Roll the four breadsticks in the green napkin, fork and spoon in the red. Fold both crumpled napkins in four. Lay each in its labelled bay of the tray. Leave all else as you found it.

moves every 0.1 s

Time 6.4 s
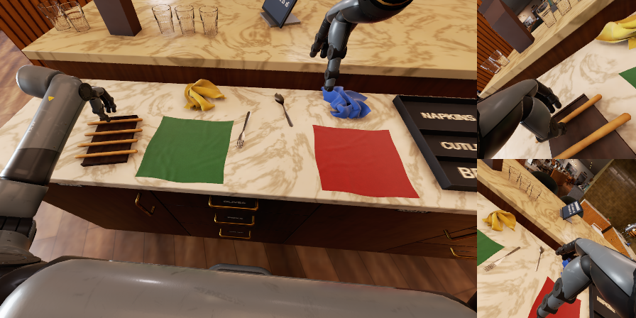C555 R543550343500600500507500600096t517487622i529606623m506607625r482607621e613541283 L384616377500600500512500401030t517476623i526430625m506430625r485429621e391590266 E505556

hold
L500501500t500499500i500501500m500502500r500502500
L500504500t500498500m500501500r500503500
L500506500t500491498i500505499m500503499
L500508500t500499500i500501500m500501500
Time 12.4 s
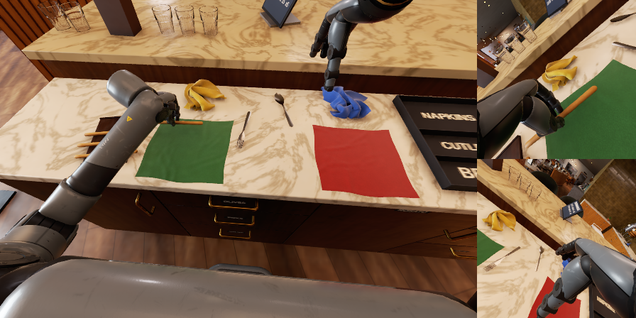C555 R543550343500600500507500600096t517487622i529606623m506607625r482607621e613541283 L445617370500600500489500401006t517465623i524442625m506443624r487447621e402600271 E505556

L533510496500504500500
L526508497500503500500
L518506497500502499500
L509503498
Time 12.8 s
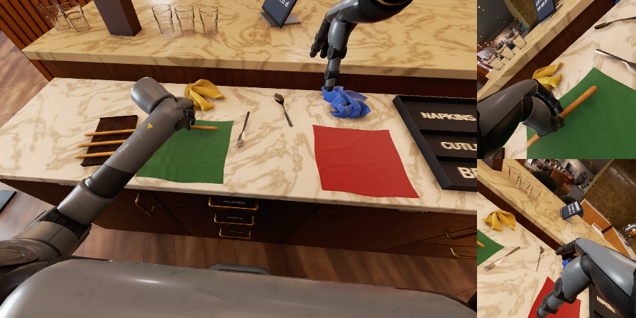C555 R543550343500600500507500600096t517487622i529606623m506607625r482607621e613541283 L456620368500600500485500401006t517465623i524442625m506443624r487447621e406602272 E505556

hold
hold
hold
L500501500
L500503500
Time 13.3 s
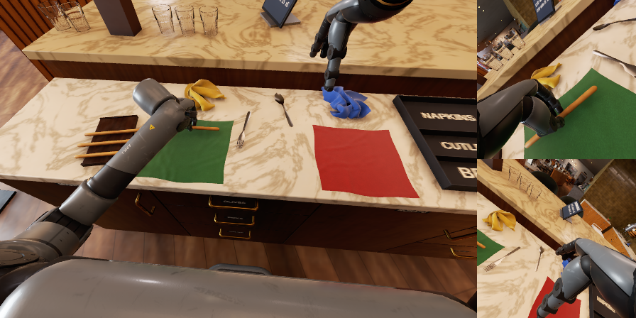C555 R543550343500600500507500600096t517487622i529606623m506607625r482607621e613541283 L457621368501600500485500401006t517465623i524442625m506443624r487447621e407602272 E505556

L500506500
L500508500500500501500
L500509500
L500509500
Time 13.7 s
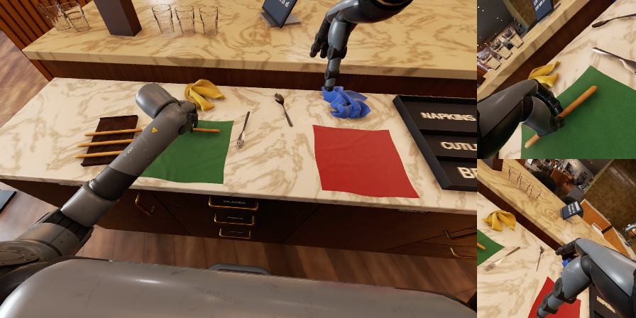C555 R543550343500600500507500600096t517487622i529606623m506607625r482607621e613541283 L457623368500600500484500401006t517465623i524442625m506443624r487447621e407603272 E505556

L500507500
L500505500
hold
hold
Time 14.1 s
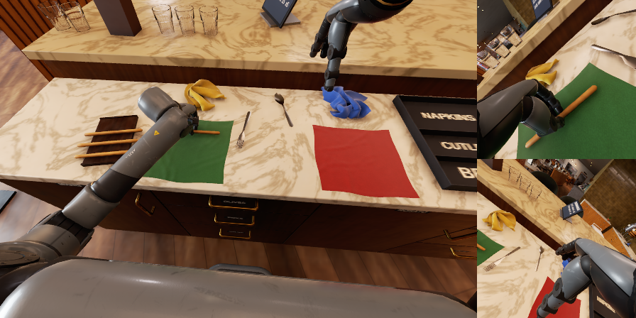C555 R543550343500600500507500600096t517487622i529606623m506607625r482607621e613541283 L457626368500600500485500401006t517465623i524442625m506443624r487447621e407603271 E505556

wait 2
L499501500
L499502500t500494499i500505498
hold
L500502500
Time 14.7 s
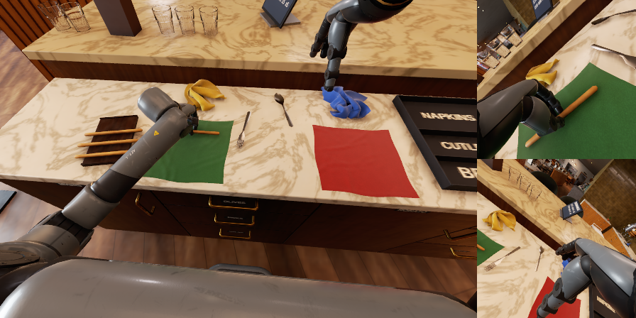C555 R543550343500600500507500600096t517487622i529606623m506607625r482607621e613541283 L457626369500600500485500401006t517465623i524443624m506443624r487447621e407603271 E505556

hold
hold
hold
hold
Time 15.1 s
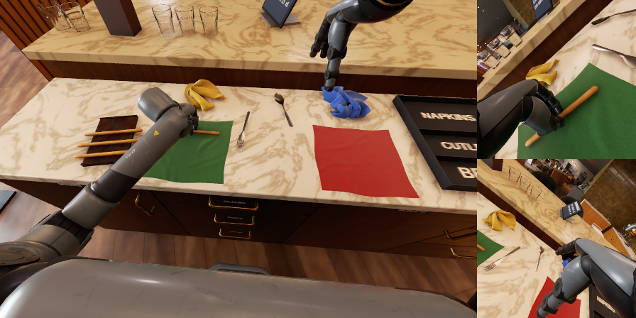C555 R543550343500600500507500600096t517487622i529606623m506607625r482607621e613541283 L457626369500600500485500401006t517465624i524443624m506443624r487447621e407603271 E505556

L500502499
Lt500497499i500502499m500501500r500501500
Lt500501500i500501500m500501500r500501500
Li500499500m500499500r500499500
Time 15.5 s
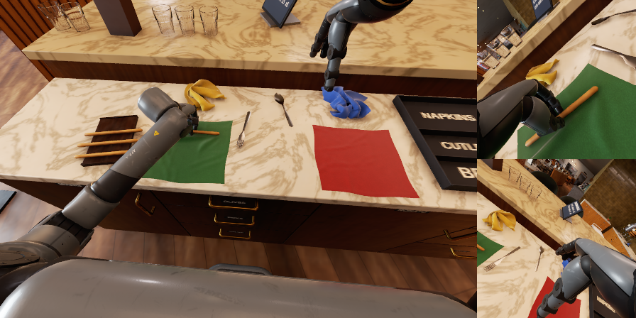C555 R543550343500600500507500600096t517487622i529606623m506607625r482607621e613541283 L457626368500600500485500401007t517466624i524442624m506443624r487447621e407603271 E505556

Lt500502500i500498500m500498500r500498500
Lt500502500i500497500m500497500r500497500
Lt500503500i500497500m500496500r500497500
Lt500508500i501492500m500491500r499489500
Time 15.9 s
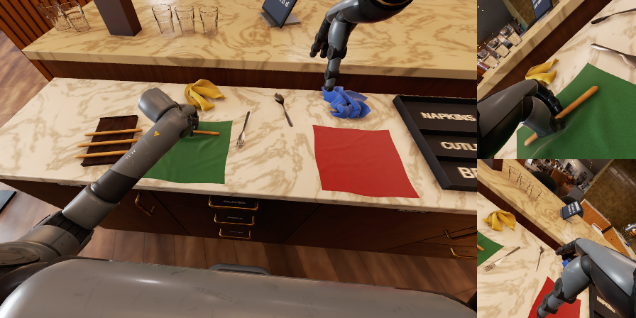C555 R543550343500600500507500600096t517487622i529606623m506607625r482607621e613541283 L457627368500600500485500401012t517469624i525439624m506440624r487444621e407603271 E505556

Lt500508500
Lt500508500r499491500
Lt500506499r500495500
hold
